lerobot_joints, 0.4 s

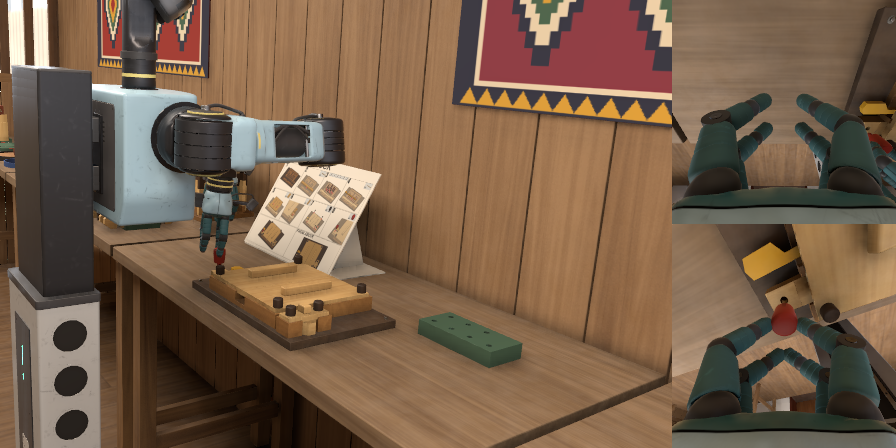R joints 89 -6 -101 99 -87 76 37, 270 125 899, -10 4 -99, -39 -92 0, 22, tips 19 -18 131, 19 19 131, -19 6 127, -19 -6 127. L joints 90 79 -96 126 -93 85 -43, 381 299 934, 0 0 -100, 0 -100 0, 25, tips 18 20 131, 19 -21 131, -19 -21 131, -19 21 131. Torso joints 695. Base. Camera -429 -1260 1313, 59 78 -22, 80 -59 6
{"right_j1.pos": 89.5, "right_j2.pos": -5.6, "right_j3.pos": -100.8, "right_j4.pos": 99.3, "right_j5.pos": -87.4, "right_j6.pos": 75.7, "right_j7.pos": 36.9, "right_grip.pos": 19, "right_thumb_x.pos": 18.6, "right_thumb_y.pos": -18.4, "right_thumb_z.pos": 131.3, "right_index_x.pos": 18.6, "right_index_y.pos": 19.5, "right_index_z.pos": 130.8, "right_middle_x.pos": -18.6, "right_middle_y.pos": 5.6, "right_middle_z.pos": 127.1, "right_ring_x.pos": -18.6, "right_ring_y.pos": -6.0, "right_ring_z.pos": 126.8, "left_j1.pos": 90.5, "left_j2.pos": 78.7, "left_j3.pos": -96.0, "left_j4.pos": 125.5, "left_j5.pos": -93.3, "left_j6.pos": 85.5, "left_j7.pos": -43.1, "left_grip.pos": 22, "left_thumb_x.pos": 18.5, "left_thumb_y.pos": 20.4, "left_thumb_z.pos": 130.8, "left_index_x.pos": 18.6, "left_index_y.pos": -20.6, "left_index_z.pos": 131.0, "left_middle_x.pos": -18.6, "left_middle_y.pos": -21.0, "left_middle_z.pos": 130.6, "left_ring_x.pos": -18.6, "left_ring_y.pos": 21.0, "left_ring_z.pos": 131.4, "t1.pos": 695.4, "forward.pos": 0.0, "left.pos": 0.0, "turn_left.pos": 0.0}

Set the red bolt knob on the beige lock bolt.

{"right_j1.pos": 89.3, "right_j2.pos": -5.3, "right_j3.pos": -101.7, "right_j4.pos": 99.4, "right_j5.pos": -88.6, "right_j6.pos": 75.0, "right_j7.pos": 36.3, "right_grip.pos": 6, "right_thumb_x.pos": 18.6, "right_thumb_y.pos": -2.9, "right_thumb_z.pos": 126.1, "right_index_x.pos": 18.6, "right_index_y.pos": -5.5, "right_index_z.pos": 119.8, "right_middle_x.pos": -18.6, "right_middle_y.pos": -3.7, "right_middle_z.pos": 122.8, "right_ring_x.pos": -18.6, "right_ring_y.pos": 2.4, "right_ring_z.pos": 122.6, "left_j1.pos": 90.5, "left_j2.pos": 78.7, "left_j3.pos": -96.0, "left_j4.pos": 125.5, "left_j5.pos": -93.3, "left_j6.pos": 85.5, "left_j7.pos": -43.2, "left_grip.pos": 22, "left_thumb_x.pos": 18.5, "left_thumb_y.pos": 20.6, "left_thumb_z.pos": 130.9, "left_index_x.pos": 18.6, "left_index_y.pos": -20.5, "left_index_z.pos": 131.0, "left_middle_x.pos": -18.6, "left_middle_y.pos": -20.5, "left_middle_z.pos": 130.6, "left_ring_x.pos": -18.6, "left_ring_y.pos": 21.0, "left_ring_z.pos": 131.5, "t1.pos": 695.4, "forward.pos": 0.0, "left.pos": 0.0, "turn_left.pos": 0.0}
